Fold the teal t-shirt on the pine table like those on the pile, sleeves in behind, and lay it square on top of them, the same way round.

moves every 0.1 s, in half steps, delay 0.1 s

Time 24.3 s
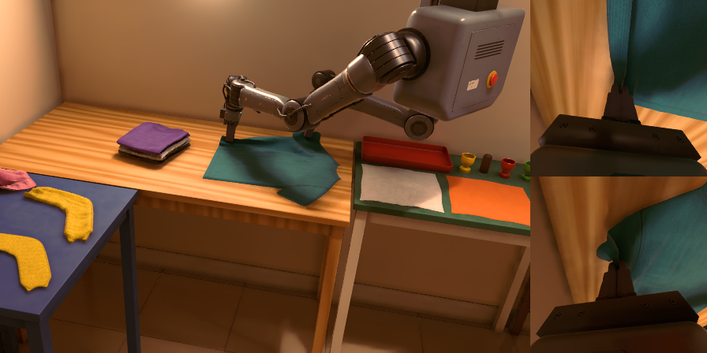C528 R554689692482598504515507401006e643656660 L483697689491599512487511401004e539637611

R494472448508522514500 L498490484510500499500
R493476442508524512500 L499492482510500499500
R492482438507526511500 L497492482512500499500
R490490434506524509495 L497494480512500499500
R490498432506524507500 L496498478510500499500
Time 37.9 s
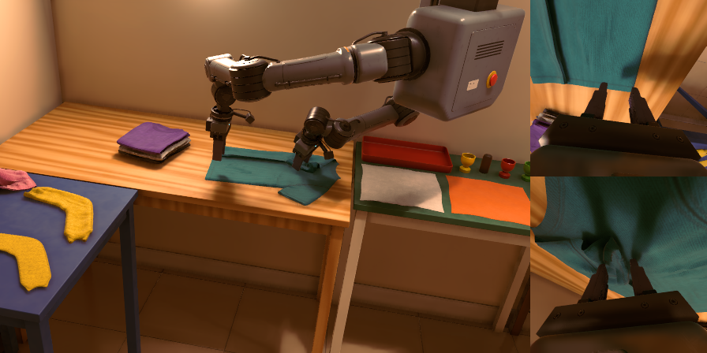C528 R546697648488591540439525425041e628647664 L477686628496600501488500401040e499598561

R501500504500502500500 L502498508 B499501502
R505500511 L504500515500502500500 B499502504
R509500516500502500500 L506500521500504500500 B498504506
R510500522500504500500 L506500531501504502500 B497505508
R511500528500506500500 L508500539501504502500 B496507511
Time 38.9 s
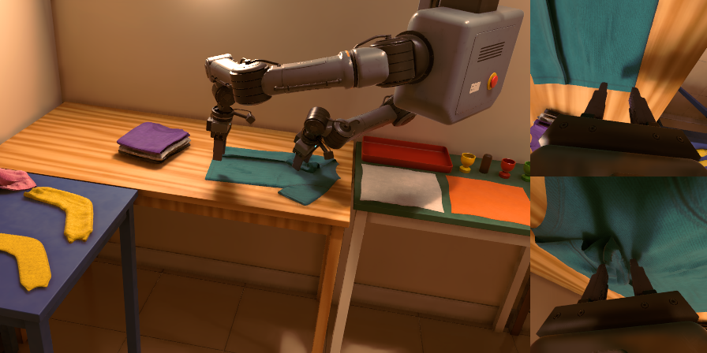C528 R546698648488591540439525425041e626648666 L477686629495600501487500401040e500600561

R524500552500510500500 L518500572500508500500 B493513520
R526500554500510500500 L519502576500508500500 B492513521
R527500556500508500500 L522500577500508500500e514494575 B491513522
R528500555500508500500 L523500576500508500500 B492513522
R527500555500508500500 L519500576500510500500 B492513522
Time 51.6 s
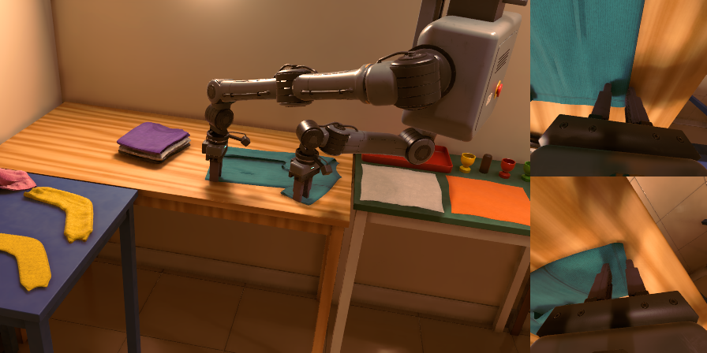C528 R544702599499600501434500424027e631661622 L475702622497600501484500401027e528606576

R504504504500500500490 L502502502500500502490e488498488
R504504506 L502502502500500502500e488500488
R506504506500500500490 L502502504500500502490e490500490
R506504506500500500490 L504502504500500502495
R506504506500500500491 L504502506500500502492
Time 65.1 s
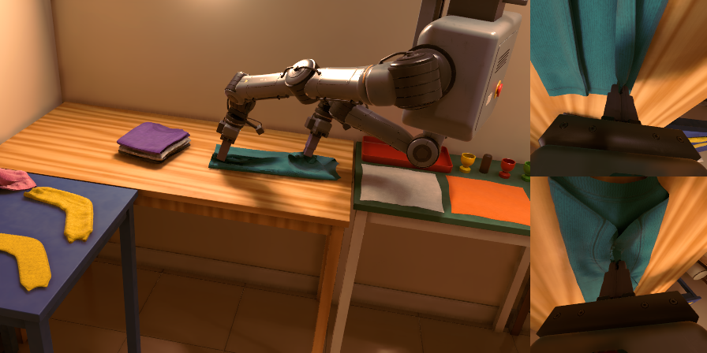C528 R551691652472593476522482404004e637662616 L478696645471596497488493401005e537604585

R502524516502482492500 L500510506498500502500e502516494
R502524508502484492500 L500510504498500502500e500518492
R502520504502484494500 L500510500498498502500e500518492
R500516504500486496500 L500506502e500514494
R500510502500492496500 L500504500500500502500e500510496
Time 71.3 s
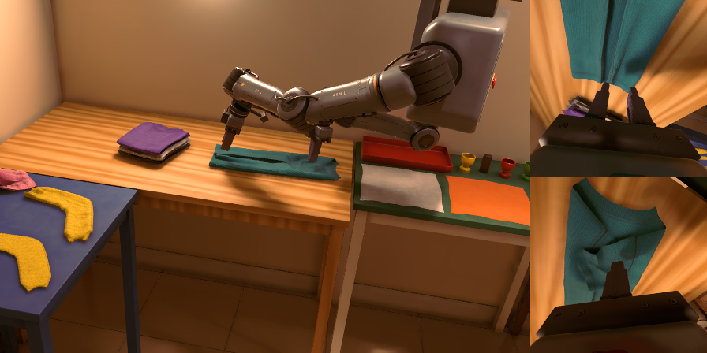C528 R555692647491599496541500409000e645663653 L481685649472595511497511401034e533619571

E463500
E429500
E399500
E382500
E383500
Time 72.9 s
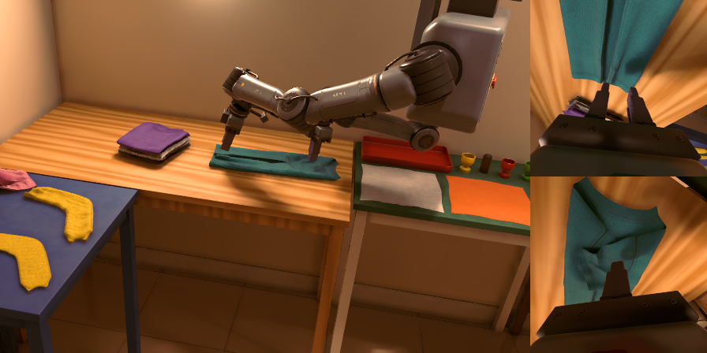C528 R555692647490599496542500409000e644663653 L481685649472595511495511401034e533619570

R477490523501488504500 L499500498496520501500
R475490527501486504500 L501502497496522501500
R473488531502486506514 L499502498496524501500
R468488531502484506500 L499502498496528501500
R465488534503482505500 L501500497497530502500
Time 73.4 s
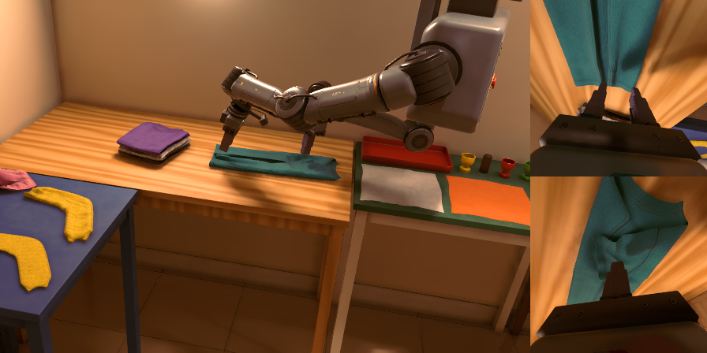C528 R549689654487599495553503415000e639663650 L481686648473595514476507403042e531618569

R459488533502482506500 L501502497494530502500
R458490531502480506513 L501502497494532502500
R456490528503480508500 L501502497494534502500
R452492526503480508503 L499502496494536502500
R449496518502478506500 L501500497494536502500
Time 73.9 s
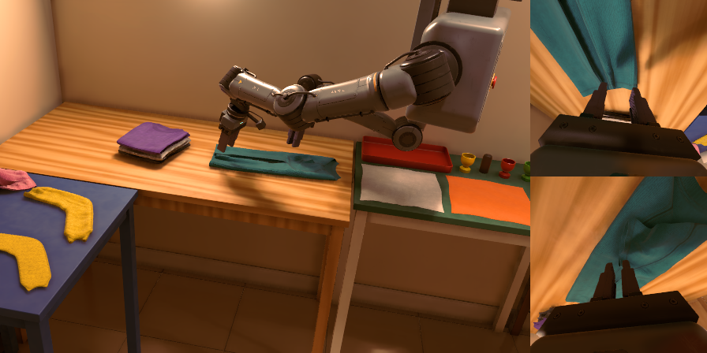C528 R537686663482598494567508426016e629661647 L481686647476596516448502415042e530616568

R444496514502476506504 L501502497494536502500
R443498512502476503500 L501502497494538502500
R444500510503478501504 L501502497492538503500
R444498510503478501500 L501500497492536503500
R442498508503478501503 L501502497494536502500
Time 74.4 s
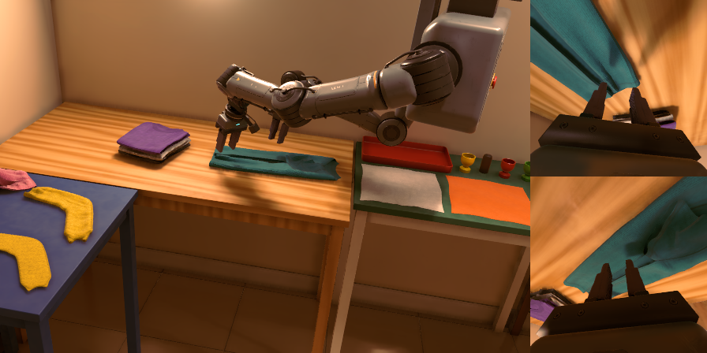C528 R522686667481598491581511443027e615656645 L481687647480596518421495439042e528613568

R442502508503478501500 L499504496494536502500
R442502508500478500503 L501502494494536502500
R444502510500478500500 L502500496494534502500
R445500508503480501503 L501502497494532502500
R448502509503482501500 L501502497494532502500
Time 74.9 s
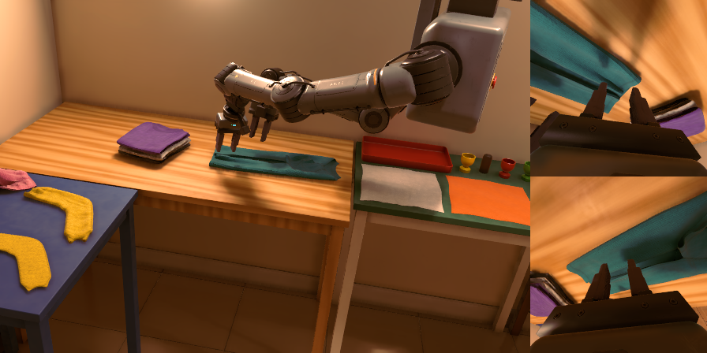C528 R506686669483598488592511462033e599647646 L481687645485597518405491470042e527610569

R450504508501482502503 L501502497496530501500
R451504507501482502500 L501502497496528501500
R455504504503484501500 L501502497497526502500
R460502506502486499500 L501500497497522502500
R465504505500488500503 L501500497496520501500
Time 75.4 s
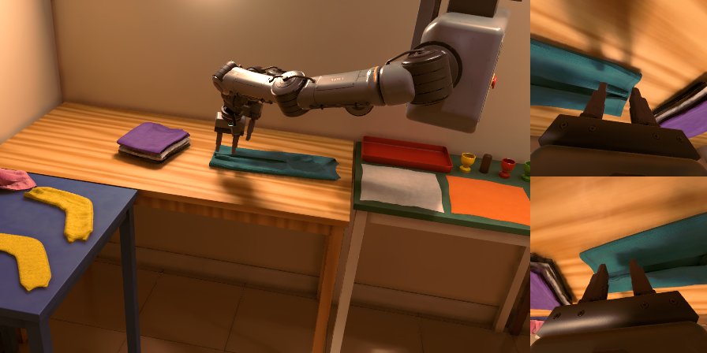C528 R492687671485598487597512479039e587635651 L481688645489598518401489498042e527608571

R467504505501490502500 L500500500496518501500
R476502504501492502500 L502502499498514501500
R487500502
R497502499500498500500 L501500497
hold
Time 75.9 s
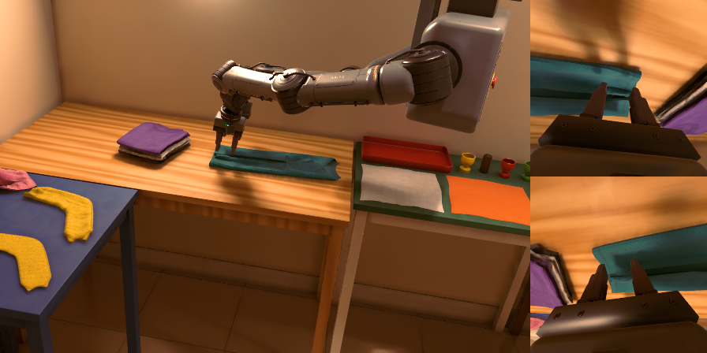C528 R485688672486598487598512487042e579623655 L481688644490598517402488512042e528607572

R501500502
hold
R503500501500502500500 L501500502498502501500 B500498502
R506500501 L504502502 B501496505
R509500506500504500500 L506502505500504500500 B502494508
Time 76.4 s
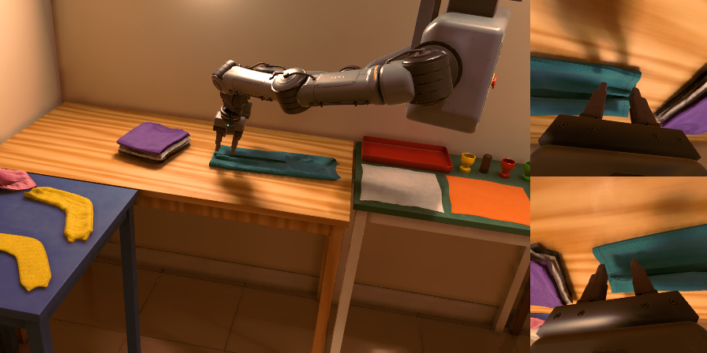C528 R485688672486598487598512487042e579624655 L481688644490598516402488513042e528606572

R510500508500506500500 L506500506 B503492511
R513500506500506500500 L507498507500504500500 B503489514
R516500506500506500500 L511500510500508500500 B504488516
R518500510500506500500 L512500511500508500500 B504487517
R517500508500506500500 L510500508500506500500 B504486518
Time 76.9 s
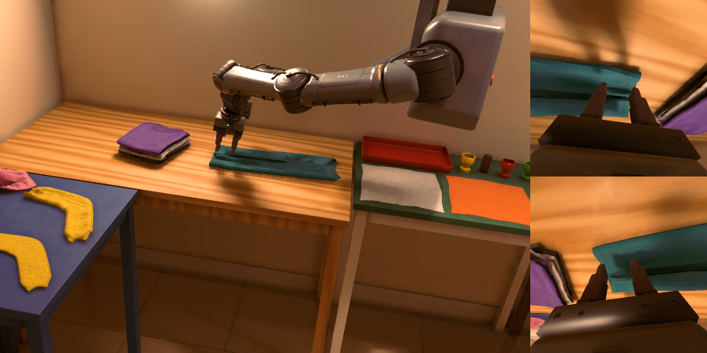C528 R485688672486598487598512487042e580629657 L482688644490598516402488513042e530606573

R517500509500508500500 L510500508500506500500 B504486519
R518500508500508500500 L512502509499508498500 B504486518
R517500506500506500500 L509500509499508498500 B504487517
R515500508500506500500 L507498510500506500500 B504489515
R511500508 L507500505500504500500 B503491512
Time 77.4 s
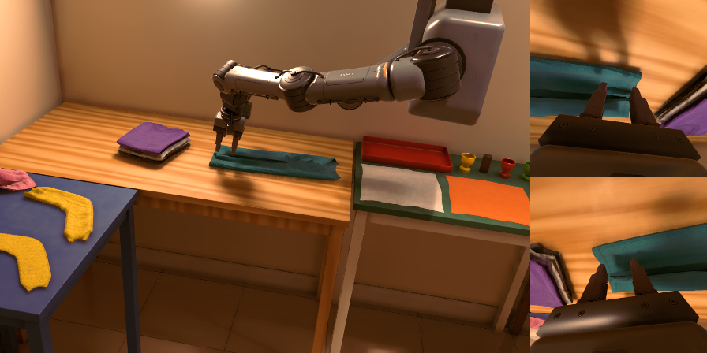C528 R485688672486598487598512488042e581635660 L482688644490598516401488513042e532606576

R509502504500504500500 L505500502500504500500 B502492510
R508502503 L504500503 B501494507
L504500503 B501497504
hold
R499500498
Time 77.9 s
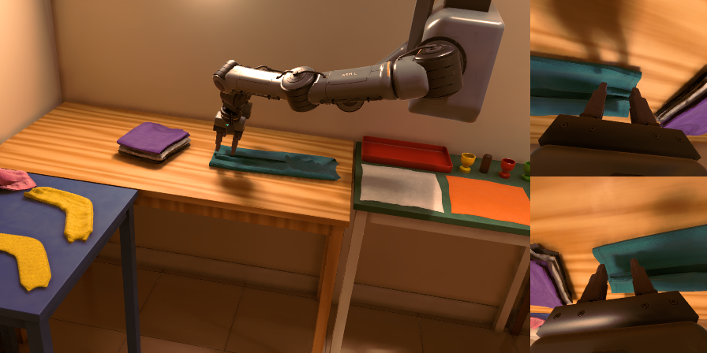C528 R485688672486598487598512488042e581638662 L482688644490598516401488512042e533606577

hold
hold
hold
hold
hold
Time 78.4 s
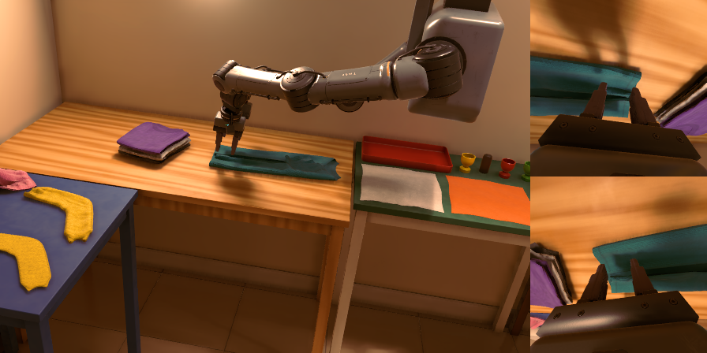C528 R485688672486598487598512488042e581638662 L481688644490598516401488512042e533606577

hold
R500498500e500506500 Le499504498
Re500514500 L500498500e496510495
Re498518501 Le496512495
Re497520499 Le496514495
Re497522499 Le494516496
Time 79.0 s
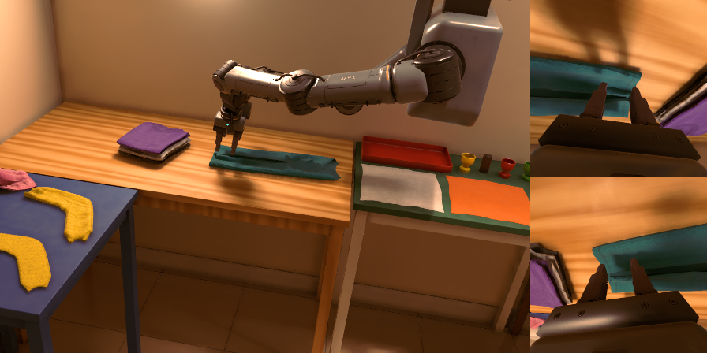C528 R485688672486598487598512488042e581640662 L481688644490598516401488512042e533608576

Re497526499 Le493518495
Re496530500 Le493520495
Re496532500 Le494522496
Re494532501 Le494522496
Re494532501 Le495522498
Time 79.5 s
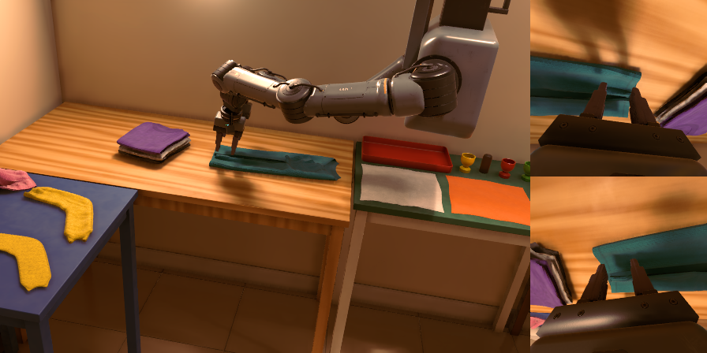C528 R485688672486598487598512488042e580648662 L481688644490598516401488512042e531614574

Re494532501 Le495522498
Re492530502 Le493518499
Re492530502 Le492508497
Re492530502 Le489498496
Re492530502 Le489496496
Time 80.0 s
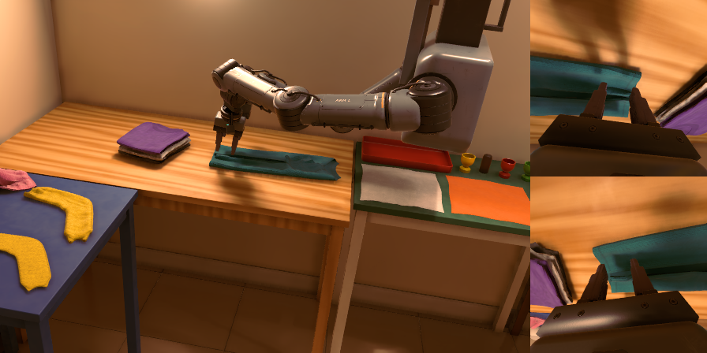C528 R485688672486598487598512488042e578657662 L481688644490598516401488512042e529619574

Re490528503 Le491498495
Re490528503 Le494500496
Re490528503 Le495502498
Re490526503 Le497504499
R500500500e492522502 L500500500e497504499
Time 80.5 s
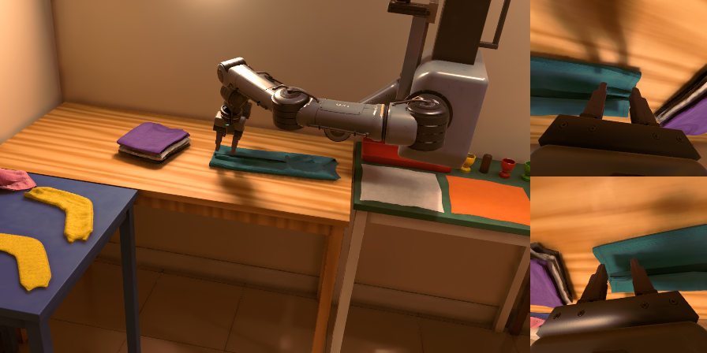C528 R485688672486598487598512488042e576665663 L481687644490598516401488512042e527619572

Re494516501 Le500502500
Re496512500 Le500502500
R500502500e496510502 Le500502500
Re498508501
L500502500
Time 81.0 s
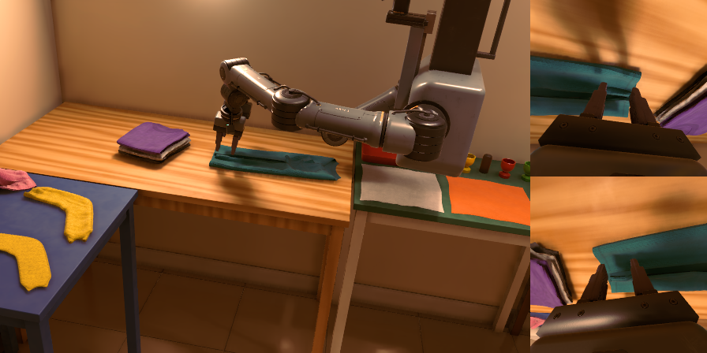C528 R485688672486598487598512488042e574669663 L481688644490598516401488512042e527619572

hold
hold
hold
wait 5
R488504499500498496500 L490506503501498497500
R475510499501498493500 L480512505501498493500e515486535
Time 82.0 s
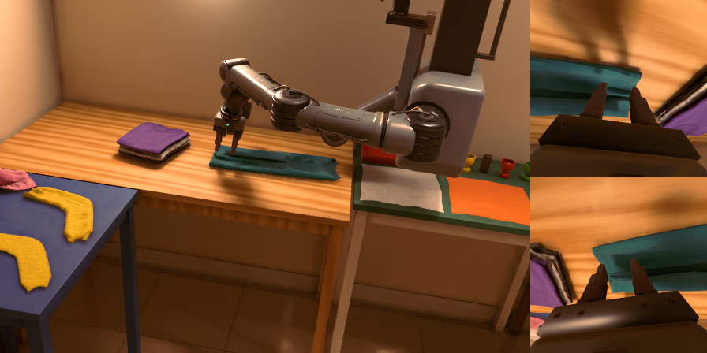C528 R485688672487598487599512488042e574670663 L481688644490598516401488512042e527620572

R468512498500498491500 L475514508502498490500e523482551
R470512499500496491500 L475516508502496490500e532492571
R479514497500496491500 L483518506502496490500e546506582
R484514499501498493500 L485510510504496494500e539506561
R487514500501498493500 L484510508505496496500e517504525
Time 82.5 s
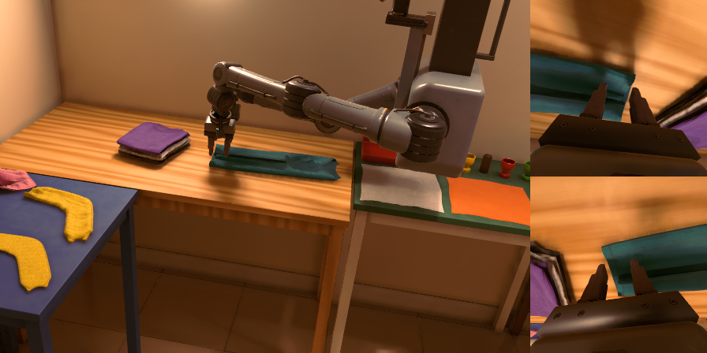C528 R477692672496599487600503491042e567659665 L476692646499598518400497509042e534618588

R484516499502496490500 L485516501503496492500e508510512
R486520498502496490500 L490522498500498491500e508518512
R493520499501498493500 L496522500499500494500e504516505
R498522501 L499522503500500496500e498512501
R498522501499500498500 L498522501500500496500e498510496
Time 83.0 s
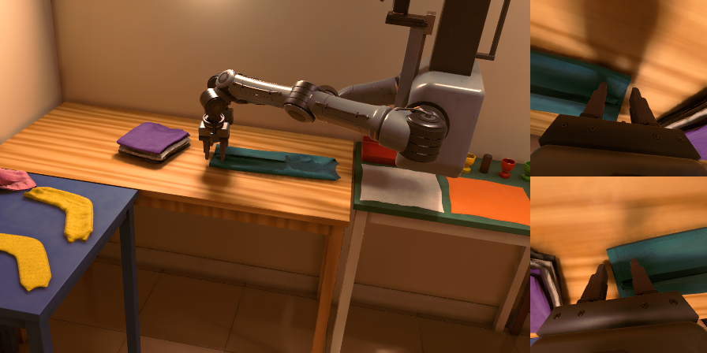C528 R474697671504599488600495494042e562646667 L473697647505598519400503507042e538621593

R497522499 L497520499e497508495
R496518500501500497500 L497518499e496508497
R498516501 L497516499501500497500e498506492
R499510503 L498512501e494502496
R500510500 L500508500e499500494
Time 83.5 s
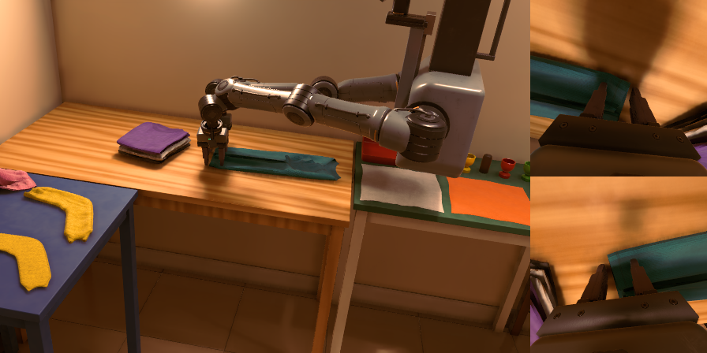C528 R474702672506599488600493494042e560638668 L472701647508598519400506507042e537623592

R502506499e493478503 L500508500e498502496
Re495482503
hold
hold
R504506498500500500495e502520504 L504506500500500500495
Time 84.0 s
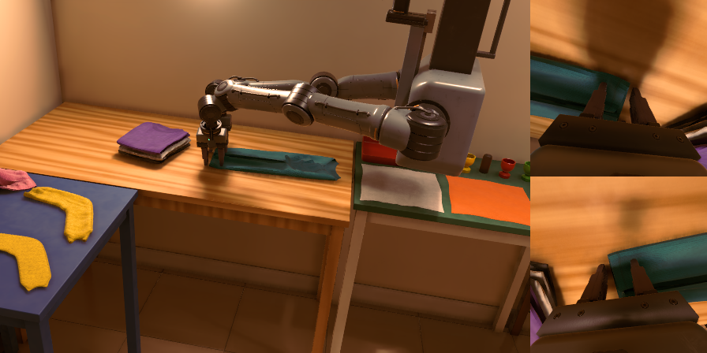C528 R474702672506599488600493493042e560635668 L472702647508598520400507507042e537623591

R506506499500500500491e509538500 L506506499500500500491e493492490
R509506500e508544494 L508506498
R510506497497500499486 L509506500499500503486
R510506497 L509506500
R508508498500500500494 L506508499500500500494
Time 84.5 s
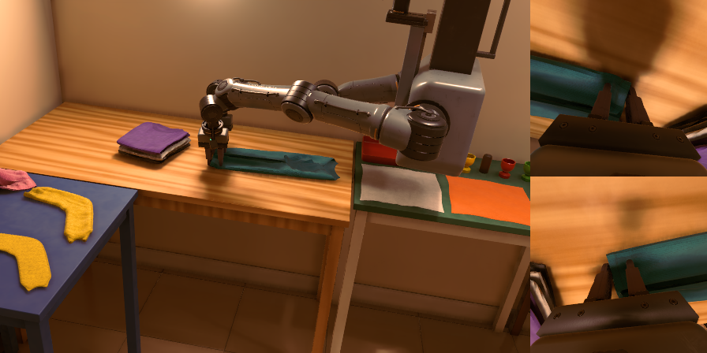C528 R475702671506599487600493494028e561641668 L473701647507598519400506507028e536620590

R508508498 L508508498
R509508500500500500495 L509508500500500500495
R511508499 L511508499
R511508499500500500495 L511508499500500500495
R511508499 L511508499
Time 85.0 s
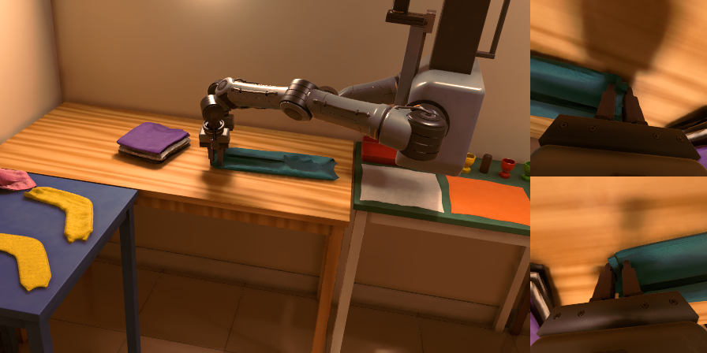C528 R476702671506599488600493493014e563647667 L474701647508598519400506507014e535619589

R510508497499500498495 L511508499500500500495
R513508498 L511508499
R513508498500500500497 L511508499500500500496
hold
L511510499
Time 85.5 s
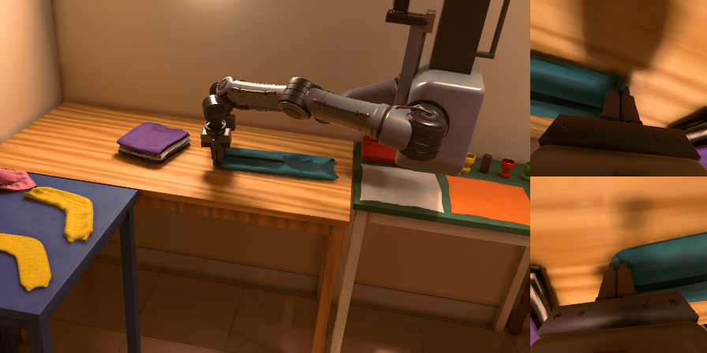C528 R477702671505599488600494493006e564651667 L476701647507598520400506506007e534617587

hold
hold
R509508500
hold
hold
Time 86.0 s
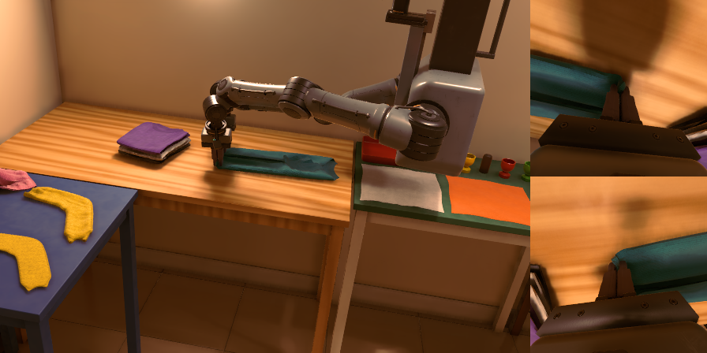C528 R477702671505599488600494494006e565652666 L476701647507598520400506506007e533616587

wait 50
R504498500500500500500 L504498500499502503500
R504486498500500504500 L502486499500502504500
R504476498499500507490 L502476499501500506500
R504470498500500509500 L502468499501500511500
R506466499501500511500 L506464499501500511500
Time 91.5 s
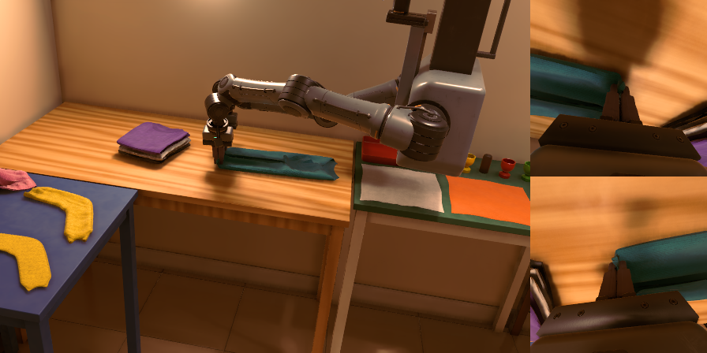C528 R478699671502599487600497494006e566654666 L476699647504598520400503507007e532613584

R513466498502500513500 L513462498501500511500
R517466498502502513500 L519464498502500513500
R521466499501502511500 L521466499502500513500
R521468499501500511500 L521468499501500511500
R521472499501500511500 L520472499500502509500
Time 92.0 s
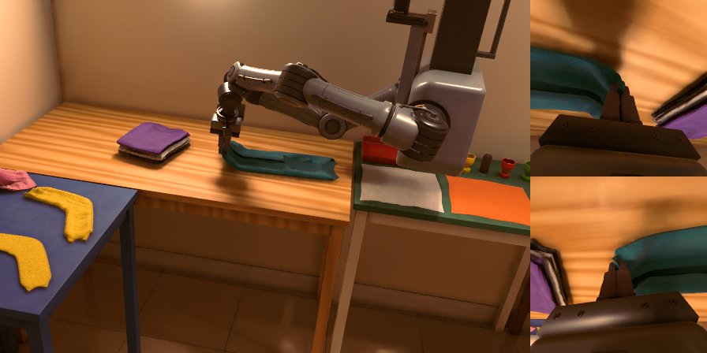C528 R482689671491599489599508493005e571664663 L480689646492598521401491507007e528602572

R520480499501500506500 L519478498500502509500
R515486499500500504500 L516484497501500506500
R508490498 L508492498
hold
hold
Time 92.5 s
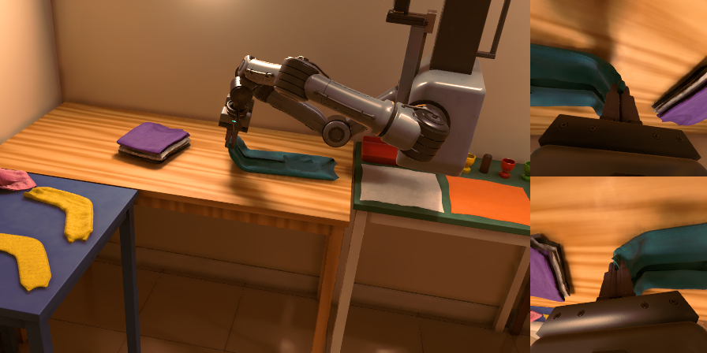C528 R486684670484598489599515493005e575670662 L485683646486597521402484507007e528597567

L501500502498500501500
hold
R501502502501500502500
hold
L499500498
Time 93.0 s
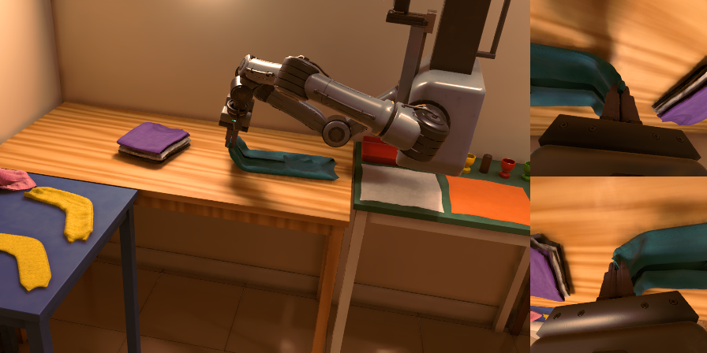C528 R486684670484598489599515493005e575670662 L485683646486597521402484507007e528597567

hold
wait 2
R497500499 L500502500
hold
R500500500e502494499 Le500492500
Re504492500
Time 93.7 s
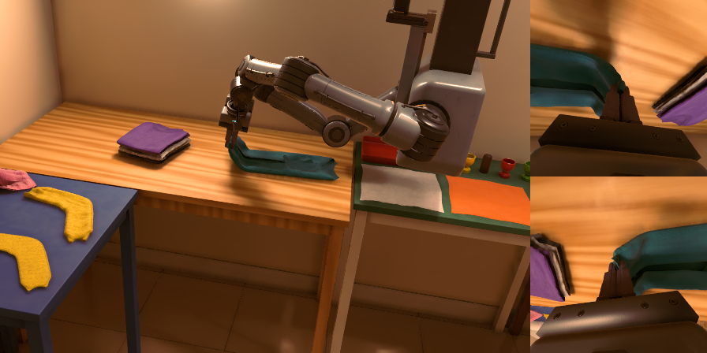C528 R486684670484598489599515493005e575670662 L485683646486597521402484507007e528597567

Re504490500 Le498492501
Re504490500 Le497494499
Re506486499 Le497490499
R500502500e506484499 L500502500e496490502
Re509484500 L500502500e496488502
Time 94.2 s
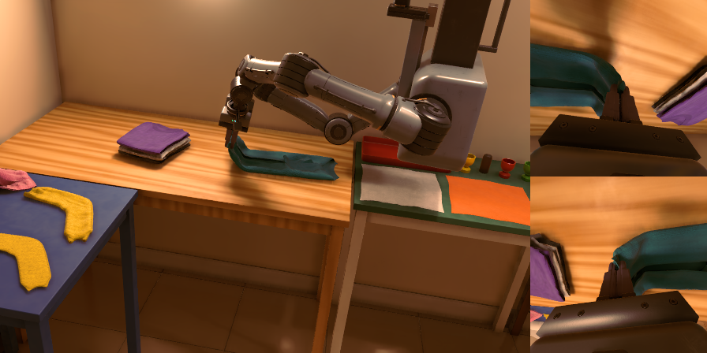C528 R486684670484598489599515493005e576667661 L485683646486597521402484507007e528594568

Re509482500 Le496488502
Re509478500 Le496486502
Re509476500 Le497486504
Re509474500 Le497484504
Re509472500 Le497484504
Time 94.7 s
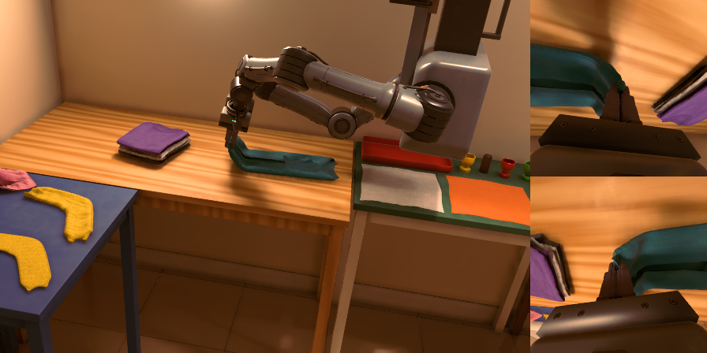C528 R486684670484598489599515493005e579661661 L484683646486597521402484507007e527591569

Re509472500 Le498484505
R500502500e509470500 L500502500e498484505
Re509468500 Le498484505
Re509466500 Le500484504
Re507466501 Le501484506
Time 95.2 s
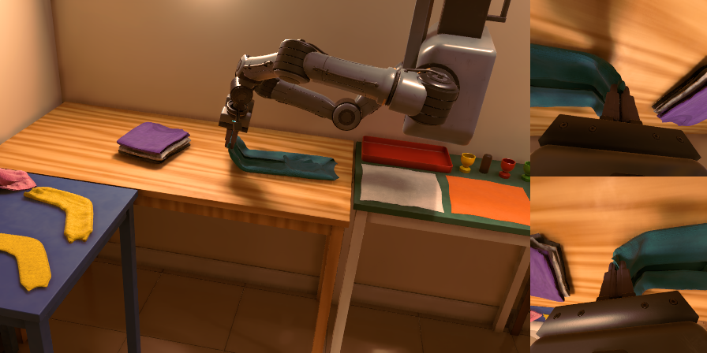C528 R486684670484598489599515493005e581653661 L485683646486597521402484507007e526586570

Re507468501 Le501484506
Re507468501 Le501486506
Re507466501 Le501486506
Re506464499 Le503486507
Re504462500 Le503486507
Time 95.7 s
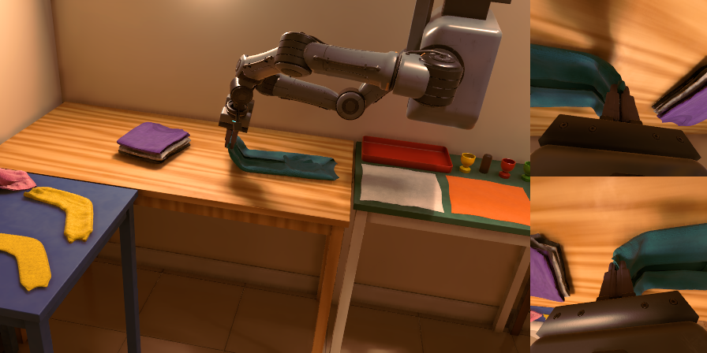C528 R486684670484598489599515493005e583643662 L484684646486597521402484507007e527582573

Re504462503 Le504484509
Re504462503 Le504486509
Re501460502 Le504490509
Re501458502 Le507486510
Re499458503 Le508486512
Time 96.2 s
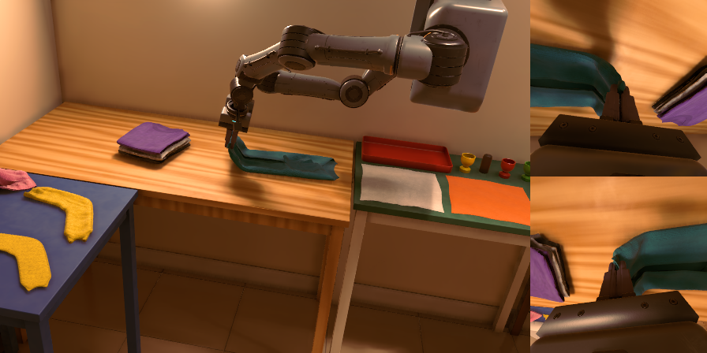C528 R486684670484598489599515493005e584632662 L485684646486597521402484507007e528579576

Re499458503 Le508490512
Re497460504
R498498501e497466504 Le511492508
Re497470504 L500498500e507492505
Re497474504 Le507492505
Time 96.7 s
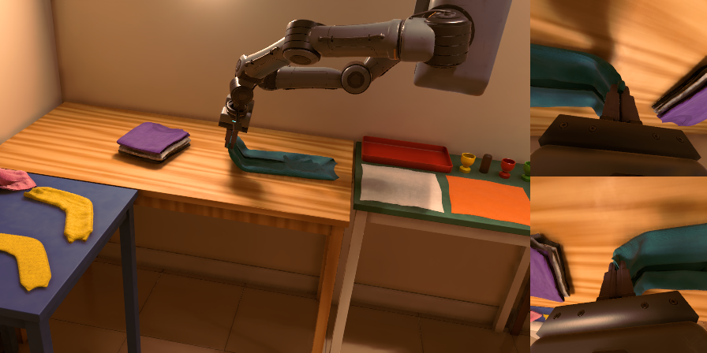C528 R486684670484598489599515493005e584621663 L485684646486597521402484507007e531576579

Re499476503 Le508494507
Re498478501 Le507496505
Re498482501 Le506496504
R500498500
Re498490501
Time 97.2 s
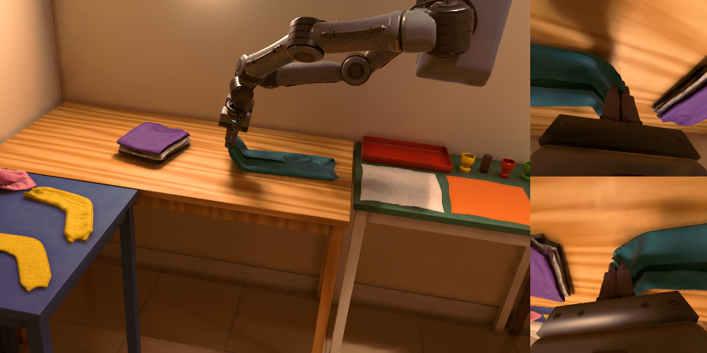C528 R486684670484598489599515493005e583615664 L485683646486597521402484507007e533575581

hold
hold
hold
hold
R500498500
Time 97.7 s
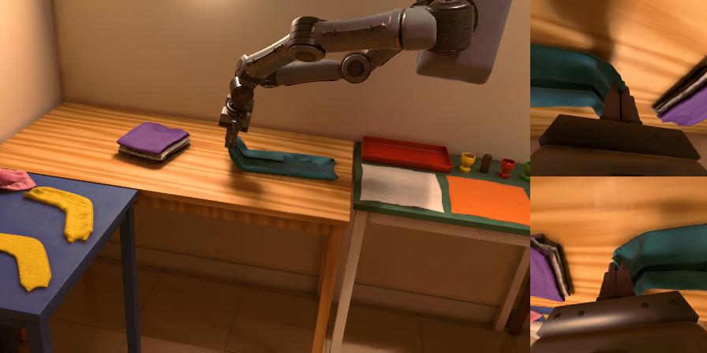C528 R486684670484598489599515493005e583613664 L485683646486597521402484507007e534575582

hold
hold
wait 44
Re499496516
hold
Re495494522
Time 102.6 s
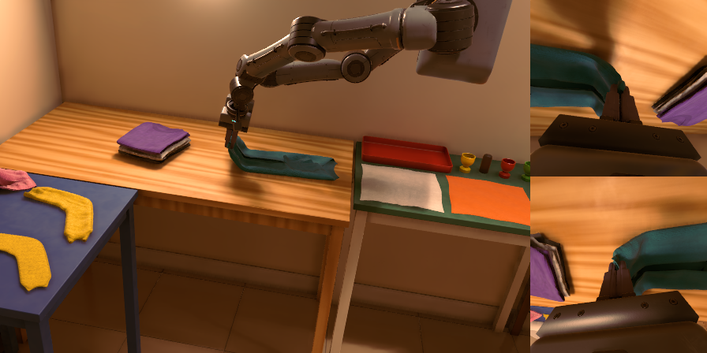C528 R486684670484598489599515493005e583613665 L484683646486597521402484507007e534575582

R499500498e494492525
R503496501e499498521 L502496499501500502500
R506490499499500503500 L508490498502500504500
R513484500501500506500 L515484495501498506500e481484469
R523482498501502506500 L521480497501500506500e482482467
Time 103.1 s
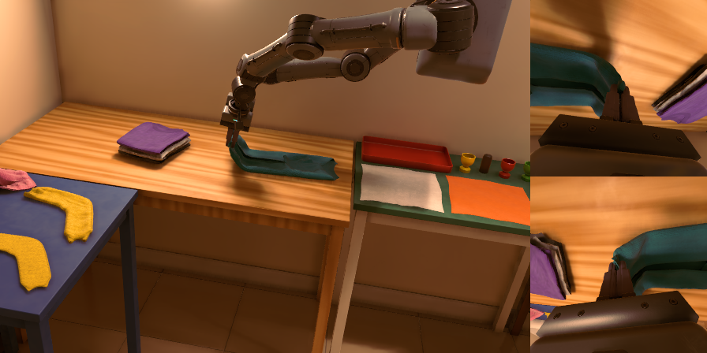C528 R487682670482598489598517493005e584613670 L486682646484596521402482507007e532573580

R528482498500502509500 L528478498502500508500e480480468
R531480496501500511500 L532476498501500511500
R539476497501500511500 L538476495501500511500
R545476496501500511500 L544478494501500511500
R549478496501500511500 L549478496501500511500
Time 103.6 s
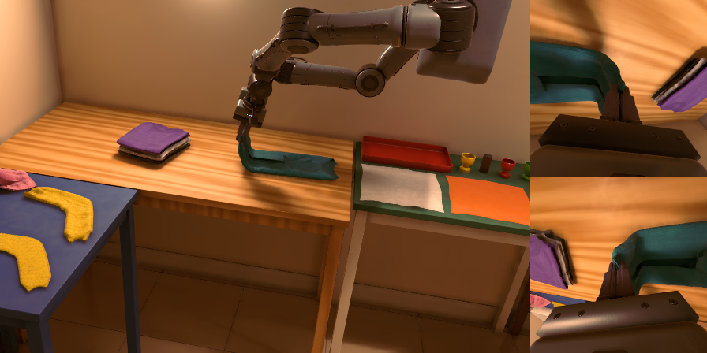C528 R496676670473596490596526493005e597624666 L494675645475594522404473507007e527567571

R554480496501500511500 L555480494499500512500
R560482495502500513500 L559480494500502513500e496480495
R564484494502500513500 L564484494502502513500e498482501
R567488492500500513500 L568488494502500513500
R570490493500500513500 L571490495500500513500
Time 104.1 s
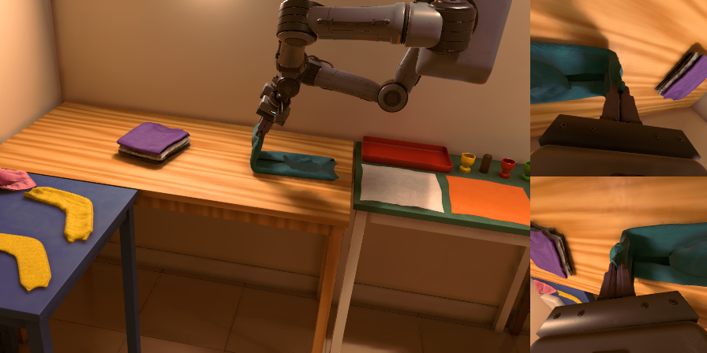C528 R512670668462592491592537493005e616633658 L511670643464590524408462507007e525562567

R574496493502502513500 L574494493499500512500
R574500493501502511500 L576500492501500511500e511510528
R574504493501500511500 L575504495502500513500e516516537
R574508493501500511500 L574508493501500511500e518524538
R573514496501500511500 L574512493501500511500e525532543
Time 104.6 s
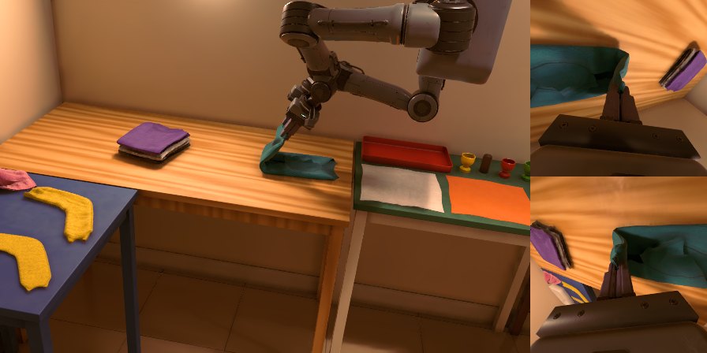C528 R533670666452587492587548492005e640638652 L531669641454585524413451507007e528564573

R568518494501500511500 L571518495501500511500
R566520495501500511500e600484523 L566522495500500509500
R562524495500500509500e592478520 L560524495499500507500
R556528495502500508500e581476521 L555528494499500507500
R549530496501500506500e570474517 L548530494499500507500
